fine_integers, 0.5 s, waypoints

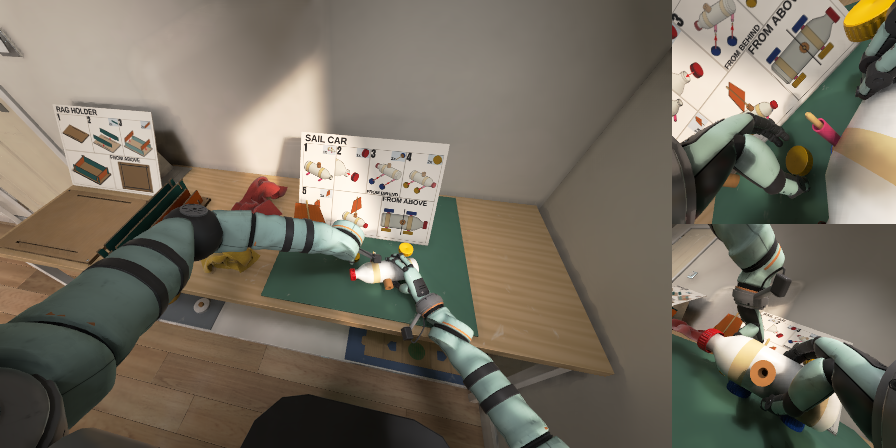R 505 -48 50, 57 60 -57, 60 17 78, 46, tips 12 11 104, 20 70 106, 5 69 105. L 558 62 34, 0 0 -100, -100 -1 0, 54, tips 12 -6 104, 20 -72 105, 6 -73 105. Base. Head 11 42. Camera 127 16 641, 65 15 -74, 20 -98 -2
50504,-4750,5044,13407,22428,13426,4591,1235,1126,10440,2013,7033,10551,488,6921,10517,55783,6225,3388,22326,-22063,18,5388,1234,-595,10423,2002,-7207,10518,569,-7278,10487,0,0,0,1984,7394

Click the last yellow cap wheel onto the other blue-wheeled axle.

50501,-4739,5047,13407,22427,13428,3139,1632,4841,9233,1840,5007,10222,375,5136,10099,55783,6206,1859,22358,-22034,9,5493,1248,-525,10426,2014,-7256,10511,572,-7295,10489,-2,-4,1,1978,7395
